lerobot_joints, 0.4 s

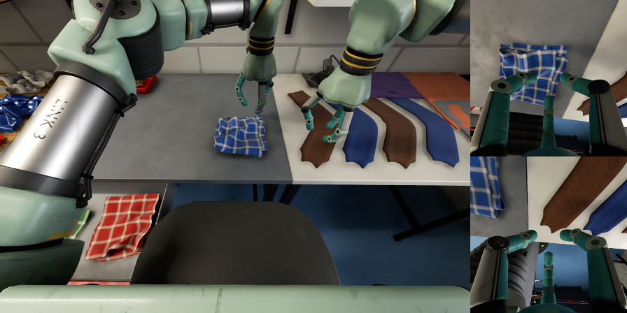R joints 123 46 -108 114 -100 105 -35, 429 -223 899, 0 0 -100, -42 -91 0, 43, tips 0 -30 146, 26 15 147, -26 15 147. L joints 110 -5 -107 54 -96 106 -27, 565 -62 878, -1 0 -100, 66 -75 -1, 44, tips 0 30 147, 26 -15 147, -26 -15 146. Torso joints 173. Base. Head 0 52. Camera 102 -2 1202, 62 0 -79, 0 -100 0
{"right_j1.pos": 123.0, "right_j2.pos": 45.7, "right_j3.pos": -108.0, "right_j4.pos": 113.7, "right_j5.pos": -100.3, "right_j6.pos": 105.4, "right_j7.pos": -35.0, "right_grip.pos": 30, "right_thumb_x.pos": 0.0, "right_thumb_y.pos": -29.5, "right_thumb_z.pos": 146.4, "right_index_x.pos": 25.6, "right_index_y.pos": 14.7, "right_index_z.pos": 146.7, "right_middle_x.pos": -25.7, "right_middle_y.pos": 14.7, "right_middle_z.pos": 146.9, "left_j1.pos": 110.5, "left_j2.pos": -5.4, "left_j3.pos": -107.4, "left_j4.pos": 53.9, "left_j5.pos": -95.8, "left_j6.pos": 105.8, "left_j7.pos": -26.7, "left_grip.pos": 31, "left_thumb_x.pos": 0.0, "left_thumb_y.pos": 30.3, "left_thumb_z.pos": 147.0, "left_index_x.pos": 26.4, "left_index_y.pos": -15.2, "left_index_z.pos": 147.1, "left_middle_x.pos": -25.8, "left_middle_y.pos": -14.9, "left_middle_z.pos": 146.3, "t1.pos": 173.0, "forward.pos": 0.0, "left.pos": 0.0, "turn_left.pos": 0.0, "pan.pos": 0.1, "tilt.pos": 51.6}

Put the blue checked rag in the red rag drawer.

{"right_j1.pos": 123.1, "right_j2.pos": 45.8, "right_j3.pos": -107.9, "right_j4.pos": 113.8, "right_j5.pos": -100.2, "right_j6.pos": 105.4, "right_j7.pos": -34.9, "right_grip.pos": 30, "right_thumb_x.pos": 0.0, "right_thumb_y.pos": -29.6, "right_thumb_z.pos": 146.4, "right_index_x.pos": 25.7, "right_index_y.pos": 14.6, "right_index_z.pos": 146.7, "right_middle_x.pos": -25.1, "right_middle_y.pos": 14.9, "right_middle_z.pos": 146.8, "left_j1.pos": 106.8, "left_j2.pos": -3.9, "left_j3.pos": -107.9, "left_j4.pos": 55.4, "left_j5.pos": -97.4, "left_j6.pos": 102.0, "left_j7.pos": -18.4, "left_grip.pos": 31, "left_thumb_x.pos": 0.0, "left_thumb_y.pos": 30.3, "left_thumb_z.pos": 147.0, "left_index_x.pos": 26.5, "left_index_y.pos": -15.4, "left_index_z.pos": 147.0, "left_middle_x.pos": -25.9, "left_middle_y.pos": -14.9, "left_middle_z.pos": 146.2, "t1.pos": 173.0, "forward.pos": -0.1, "left.pos": 0.0, "turn_left.pos": 0.0, "pan.pos": 0.1, "tilt.pos": 51.5}
